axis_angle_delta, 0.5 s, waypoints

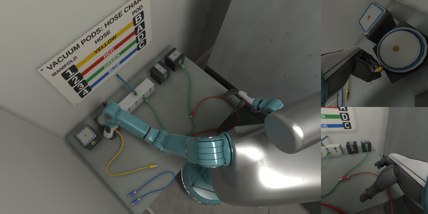R 324 14 131, -6 63 -77, 100 8 -1, 96, tips 15 -12 123, 21 106 124, 4 106 125. L 247 632 49, 12 -30 -95, 72 -63 29, 9, tips 14 -32 124, 24 -56 126, 6 -56 126. Base. Camera -52 426 1181, 35 -4 -94, -10 -100 1

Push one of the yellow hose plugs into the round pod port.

right position: 0.0 0.0 0.0
left position: 1.1 0.9 0.0; rotation: 0.56 -0.10 -0.82 0.1; gripper: 0.0; thumb: 0.3 -1.4 -0.4; index: -0.2 0.8 -0.3; middle: -0.1 0.6 -0.4
base: 0.0 0.0 0.0
